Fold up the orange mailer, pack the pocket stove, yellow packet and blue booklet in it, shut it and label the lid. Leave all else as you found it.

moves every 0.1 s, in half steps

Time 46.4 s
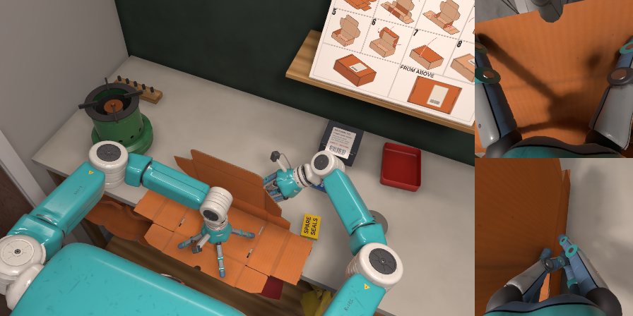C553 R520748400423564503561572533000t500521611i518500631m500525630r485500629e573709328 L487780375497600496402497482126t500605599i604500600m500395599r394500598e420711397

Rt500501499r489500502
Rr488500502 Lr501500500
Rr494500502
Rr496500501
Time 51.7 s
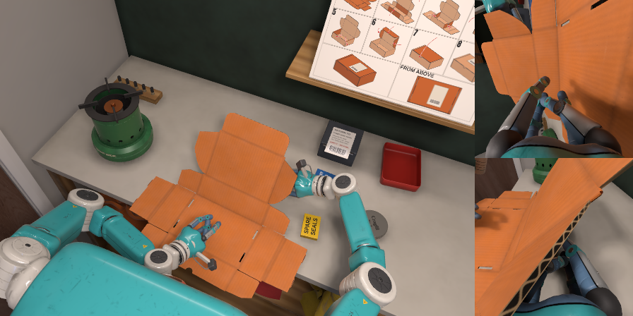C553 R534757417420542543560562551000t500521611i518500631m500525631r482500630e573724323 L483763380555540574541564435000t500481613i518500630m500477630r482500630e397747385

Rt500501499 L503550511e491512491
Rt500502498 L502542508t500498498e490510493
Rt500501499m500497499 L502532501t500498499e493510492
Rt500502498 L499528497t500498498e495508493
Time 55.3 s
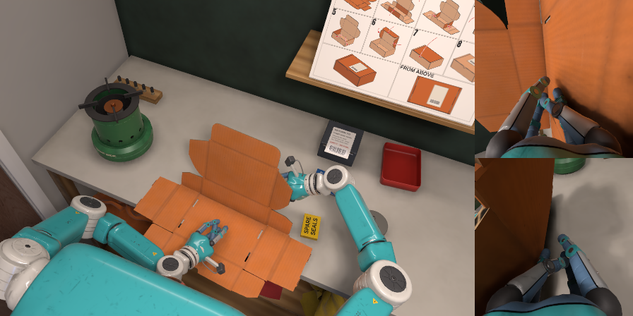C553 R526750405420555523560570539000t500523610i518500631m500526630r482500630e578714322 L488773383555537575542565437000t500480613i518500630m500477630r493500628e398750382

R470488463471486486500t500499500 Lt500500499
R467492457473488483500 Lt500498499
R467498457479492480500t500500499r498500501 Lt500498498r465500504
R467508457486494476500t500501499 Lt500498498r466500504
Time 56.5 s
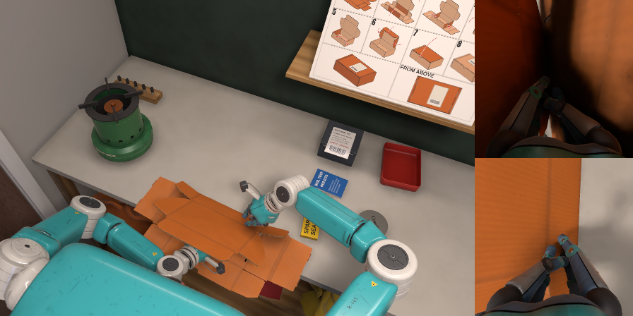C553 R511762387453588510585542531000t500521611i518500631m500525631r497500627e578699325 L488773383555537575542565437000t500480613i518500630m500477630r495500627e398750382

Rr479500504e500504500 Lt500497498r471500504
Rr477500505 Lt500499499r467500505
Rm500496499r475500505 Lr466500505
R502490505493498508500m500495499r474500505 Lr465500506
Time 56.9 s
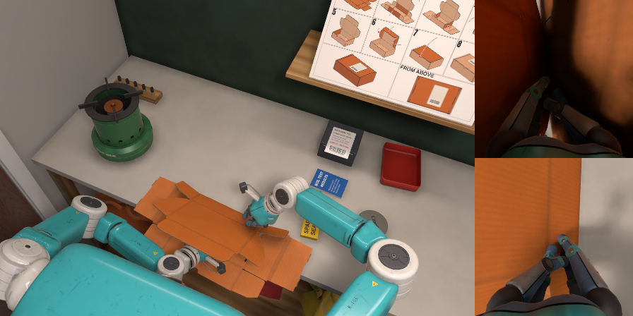C553 R511762386453588510586542531000t500521611i518500631m500525631r498500626e578699325 L489773382555538574541565436000t500480613i518500630m500477630r492500626e398750382

R511458517490496522500m500494499r472500504 Lr465500506
R526434519493496535500m500496499r472500503 Lr464500506
R542428514497498539500m500497499r480500501 Lt500498499r464500505
R556438519503500536500t500501499r488500499 Lr464500505
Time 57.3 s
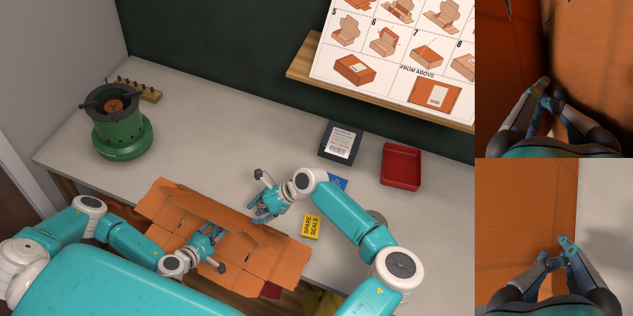C553 R516751389436576506574560530000t500521611i518500631m500524630r474500630e581702322 L489773382555538574541565436000t500480613i518500630m500477630r490500627e399750382

R562456532509502530500r491500500 Lt500499499r463500505
R570476538515506522500r495500500 Lt500499499
R573494537521508516500r501500501 Lr462500505
R577508535524510511500r506500501 Lt500497497
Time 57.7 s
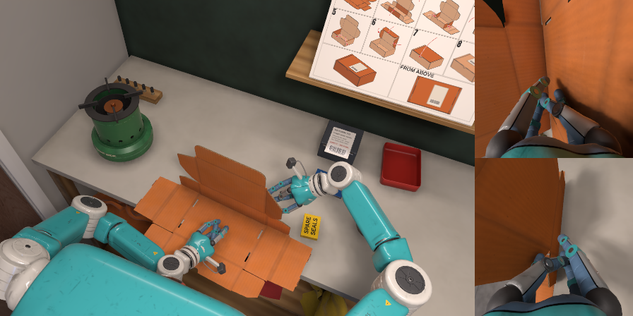C553 R531744396424563516564569535000t500521611i518500631m500524630r468500630e584707317 L489773382555538574541565436000t500480613i518500630m500477630r490500627e398750382

R578518529525512509500t500502499r511500501 Lr460500504
R578524520522512505500t500501499r511500500 Lr458500504
R578528511518508501500t500502499 Lt500496497r459500504
R555520507510504499500t500501499r506500499 Lt500496496r456500503
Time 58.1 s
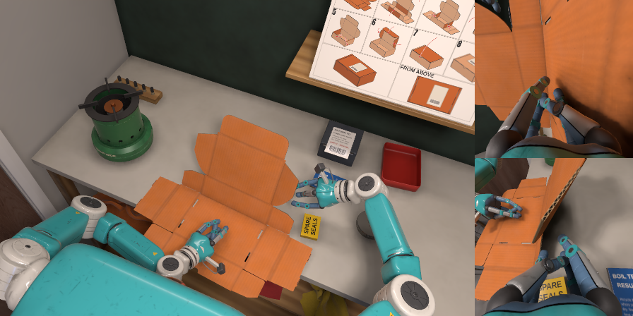C553 R549749400424556531565564541000t500522611i518500631m500524630r478500631e586713312 L488773382555537575541565437000t500479613i518500630m500477630r492500628e398750382

R522510505504502500500r504500500 Lt500497497r453500503
Lt500501500
R499500502 Lt500500499m500504499r451500503
Rr501500499 Lt500499499r450500502
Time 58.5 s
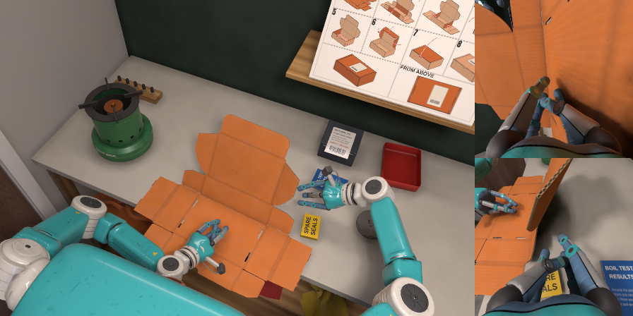C553 R551751401424556533565563542000t500522611i518500631m500525630r481500631e586714312 L489773382555537575542565437000t500480613i518500630m500477630r491500628e398750382

Rr501500499 Lr449500502
R507498490505498496500e511488488 Lr449500501
R528492456523486487500r499500500 Lr449500501
R542490423538476480500m500497500 Lr448500501
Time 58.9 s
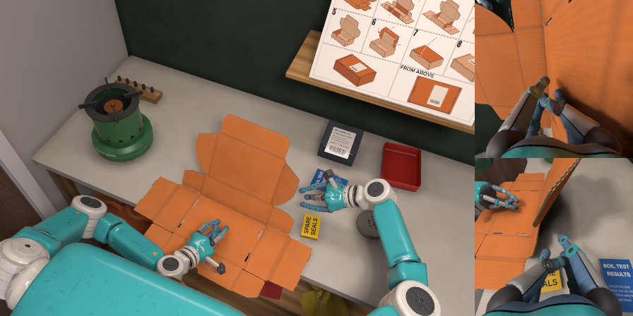C553 R554750396425557534566557550000t500522611i518500631m500525630r483500630e589713307 L489772382556537574542565436000t500480613i518500630m500477630r490500628e398750382

R528498406544474478500 Lt500499499r448500501
R501506405545472476500 L493518508497504510500t500498499
R477512403545472476500m500497499 L491504504494518524500e488466530
R464516403545472476500 L489490503493532537500t500499499e488440548
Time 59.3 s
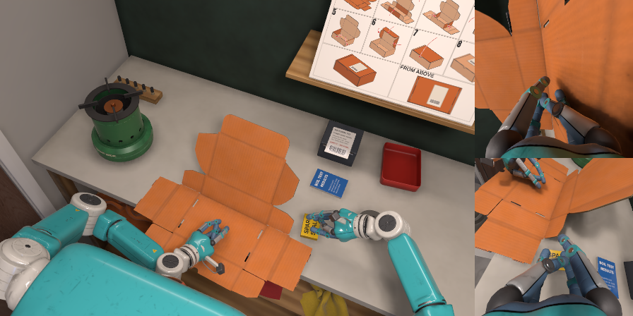C553 R556751375429559539560523576000t500522611i518500631m500525630r482500630e598713284 L489772382557542571533567433000t500480613i518500630m500477630r486500629e398747385

R458518402545472476500t500500499 L487478500492538544500t500499500r453500500e489426553
R455518403545472476500t500501499 L488474498492538544500r458500497e493420551
R452518408546472477500 L494468499492540544500
R452518417546474477500m500497500 L496466503492540544500t500498498r481500496
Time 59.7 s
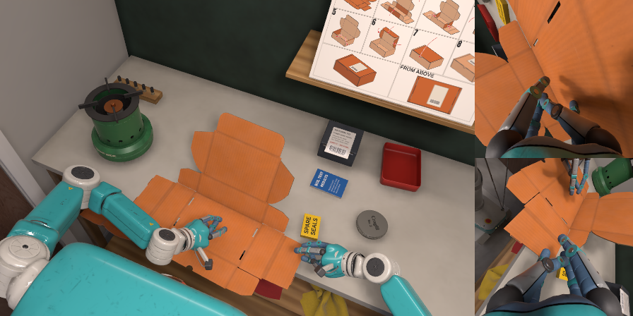C553 R546756355431558544544484589000t500522611i518500631m500525630r482500630e599711263 L487767382558564551491567427000t500480613i518500630m500477630r445500631e397730396

R452518429546474477500 L497470510493540542500t500499499r515500502
R452518437547474476500e492492452 L495480518494540540500t500497498r528500502
R451518444547474476500 L492490527494540540500r529500501
R450518445547474476500m500497499 L489498533493538542500t500497497r517500500
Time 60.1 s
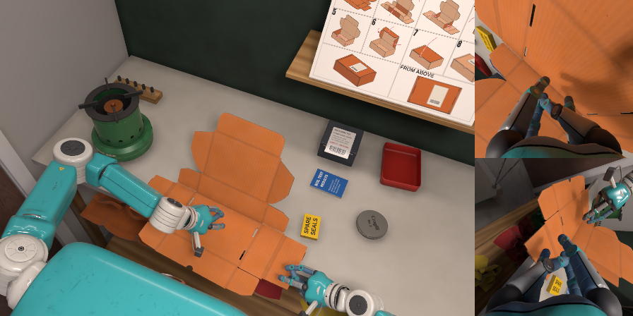C553 R536760341433554551520448583000t500521611i518500631m500525631r482500630e598709250 L486763385548582532450555433000t500479613i518500630m500477630r468500633e397711402

R448520449547474476500 L489502533493538542500t500499499r510500499
R442524455544478483500 L491508529495536538500
R426530460534492500500t500501499 L492524523495528529500t500500499
R413536464526504519500 L494536515497518519500t500500499r504500499
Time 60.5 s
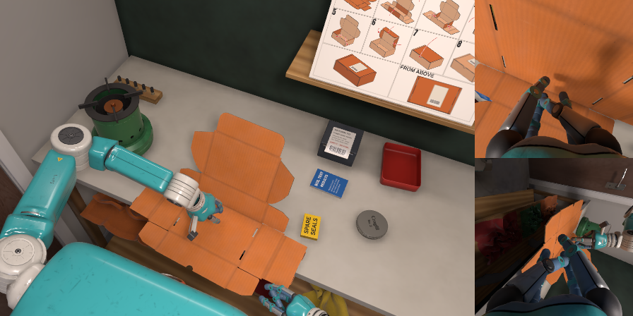C553 R522766331431545557502423564000t500522611i518500631m500525630r482500630e594717243 L483766392530594518423535447000t500480613i518500630m500476630r478500632e400702403

R405538469521508528500 L497536505500510509500r504500499
R408542477521508528500 L497532501t500498498
R414552494523506524500 L498526499t500498499
R428564515523508521500t500501499 L499522497
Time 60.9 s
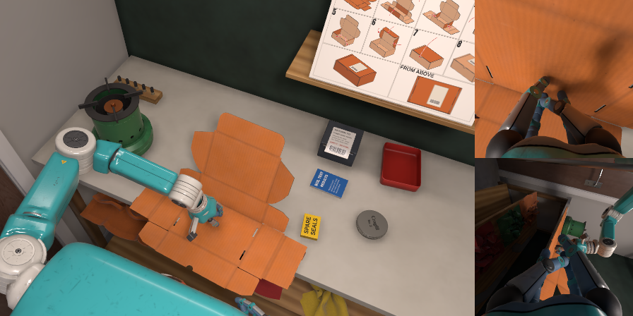C553 R502776326428521566521416550000t500522611i518500631m500525630r482500630e573746229 L483772393527595517419532451000t500480613i518500630m500477630r482500631e401705402

R451574544521508516500
R476568569520506509500 L498522499t500499500i499500500
R498534588519506506500
R510502587517506507500 Li500500501
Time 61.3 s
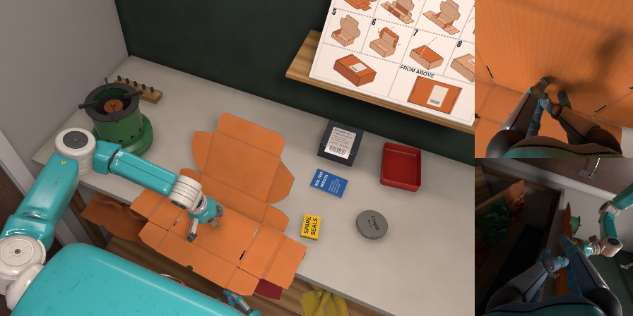C553 R496789339430504572531412535000t500522611i518500631m500525630r482500630e546766234 L483772392527595517419533451000t500480613i517500630m500477630r482500631e401705402

R508494552509504505500m500497500 Lt500497497
R502496517m500496500e504506514 Lt500498498i501500500
Rm500495500 Lt500499499i501500500r501500500
Lt500498498i501500500
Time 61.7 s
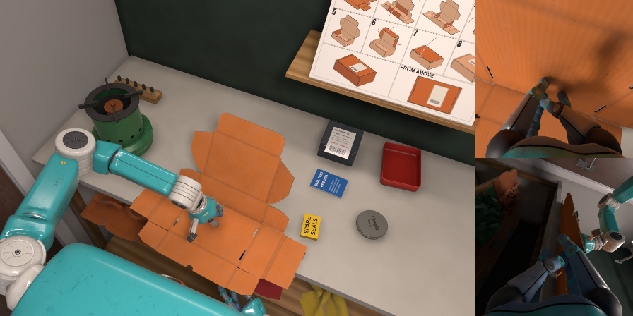C553 R497788346432500573534411531000t500521611i518500631m500525631r482500630e545769239 L483772392527595517419533451000t500480613i517500630m500477630r482500631e401705402

Rt500501499m500497499 Li502500500
hold
R499494502499500497500 Lt500497497
R488474498496500491500t500501499m500496499
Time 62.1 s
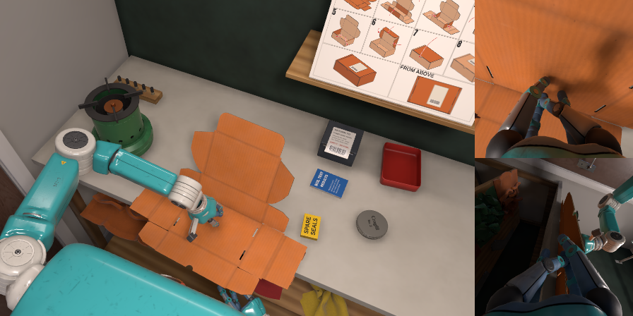C553 R497788346432500573533411531000t500521611i518500631m500524630r482500630e545769239 L483772393527595517419533451000t500479612i518500630m500477630r482500631e401705402

R478456495492498485500 Li501500501
R481458494493498487500m500495499 Lt500496497r500500499
R487466500496500491500m500496499
R487474502496500491500t500501499m500496499 Lt500497497
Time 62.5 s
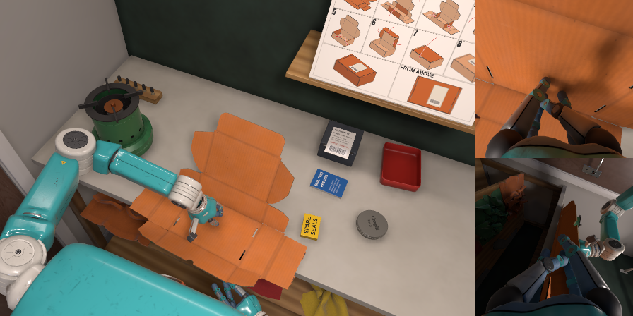C553 R493781345432510573525410535000t500520612i518500631m500522630r482500630e560763242 L483772393527595517419532451000t500479612i516500631m500476630r482500630e401705402

R487474502499498493500t500501498m500495499e592456570 Lt500499499i503500500r502500499
R483468502500496496500t500501499e605436605 Lr502500499
R493474501495498493500t500501498e611412635 Lt500498498r504500499
R508476507491500484500t500501499 Lt500498498i504500501r503500500
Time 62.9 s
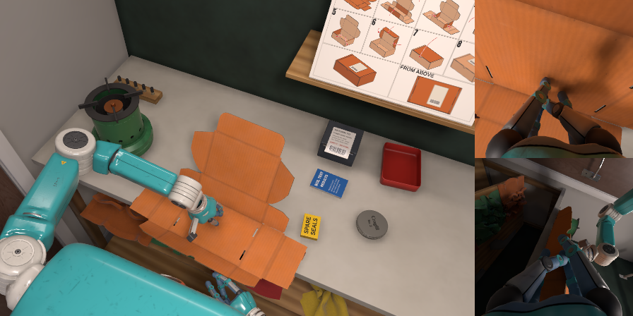C553 R490775345431513572521409537000t500519612i518500631m500522630r482500630e581750263 L483772393527595518419533451000t500479612i516500631m500476630r482500630e401705402

R512466516489500478500t500502498m500495498 Lr502500500
R508458523488498473500t500501499 Lt500498498r503500500
R508456532485496469500t500502498m500495498e527390622 Li505500500
R509460537483494468500t500501499e511386613 Lt500497497i505500500
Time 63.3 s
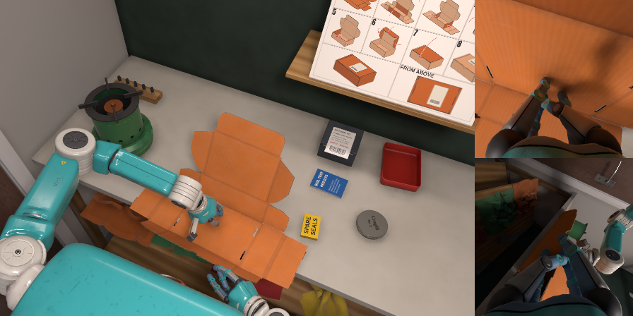C553 R491766348435531569504411545000t500519612i518500631m500521629r482500630e591728290 L483772393528595517419533451000t500479612i517500631m500476630r482500630e401705402

R511472538484494471500t500501498r501500500e498384604 Li505500500r502500500
R509476534487494474500t500501499m500499500e481372606 Li505500500r501500500
R508480536488494475500t500501498m500501500e464354608 Lt500497497i505500500
R511486538488494475500t500501499r498500501e441342604 L497522496i506500500e501514498
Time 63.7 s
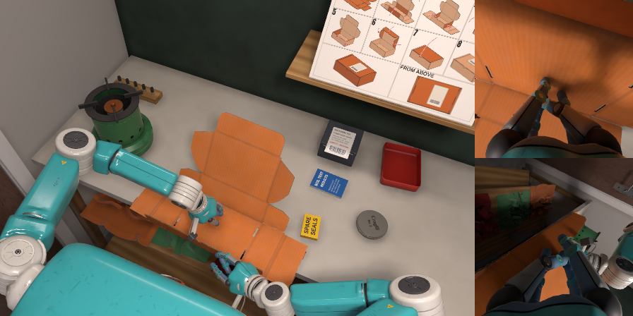C553 R493761355440550563486417553000t500520611i518500631m500523630r485500630e588701312 L483772393527595518419533451000t500479612i517500631m500476630r483500630e401705402

R514492542488494475500t500501499m500501500r497500501e422342589 Lt500498499i506500499r501500500e501510498
R517498548486494472500e402350576 Lt500496497r499500500
R520506559484494471500t500501499m500499500r494500501e386366563 Lt500497498i508500499
R517506552487496477500t500501500e407410541 Lt500499499i508500500
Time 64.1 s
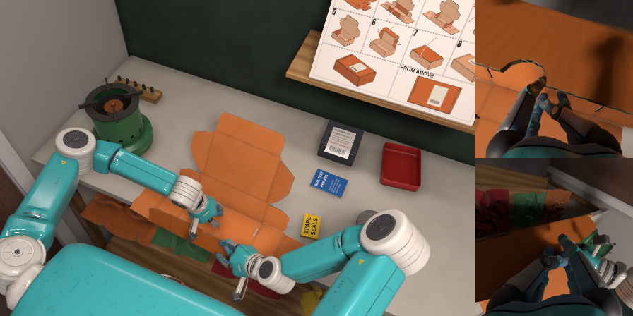C553 R496761364448566554470426560000t500520610i518500631m500524630r490500629e569669329 L483772393527594518419533451000t500478612i519500629m500476630r483500630e401704402

R509504530t500501499r489500502 Li505500500
R505502512t500501500r486500503 Lt500500499m500504499
Rt500501499r484500503 Li503500501
R502500505499500497500t500502499m500498500r483500503 Lt500498498i501500501
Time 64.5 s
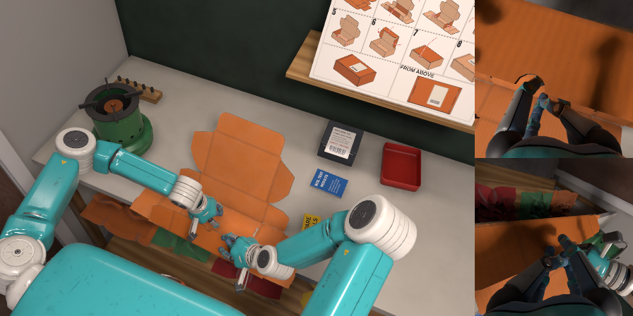C553 R497761367450569552466429562000t500521611i518500631m500524630r493500628e564665330 L483772393527594518419533451000t500479612i522500629m500476629r484500630e401704402

R503496486500492496500r482500503e495488497 Lt500496496i501500502
R506490455500480496500r481500503e500478488 Lt500497498i501500502
R508494436502476496500r482500502 Lt500496497i501500501
R512506432504476500500r485500501 Lt500497497i501500501r499500501
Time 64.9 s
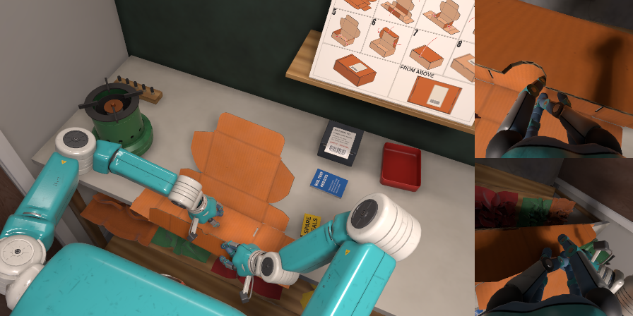C553 R498760359447570547457430557000t500521611i518500631m500525630r484500631e564661328 L483772393528594518419533451000t500479612i519500630m500476629r482500630e401704402

R519520435504478505500r487500500 Lt500499499
R525532441502482505500e570558463 Lt500501501
R529536450498490504500 Li504500501r501500500
R533534464493502501500r497500498 Li504500501r503500499
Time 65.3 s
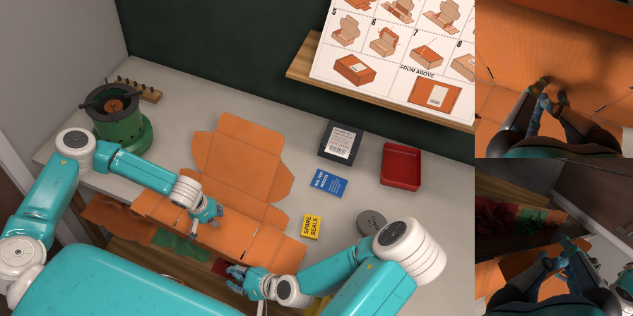C553 R503766345440568541453428550000t500521611i518500631m500525630r474500631e577671321 L483772393528595517419533451000t500479613i518500630m500476629r482500631e401704403

R536530476489514496500r499500499
R536528483483524493500m500497500 Lt500499499
R528518490485520494500r504500501 Lr499500500
R514506496492510498500r507500501 Li503500501r497500500
